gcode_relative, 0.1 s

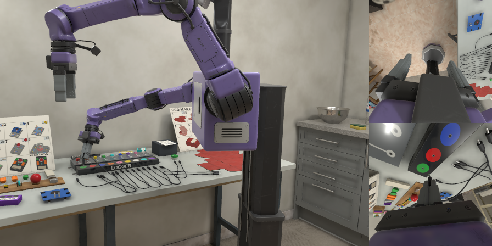R 617 -446 89, 17 46 -87, -94 33 -1, 5. L 537 151 429, 0 0 -100, 0 -100 0, 94. Base. Camera 283 1118 503, -10 -98 -16, -100 9 1

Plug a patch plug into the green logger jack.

T1 G91 G1 X0.4 Y-2.6 Z-0.6 A0.4 B-0.1 C-1.9 S0.1
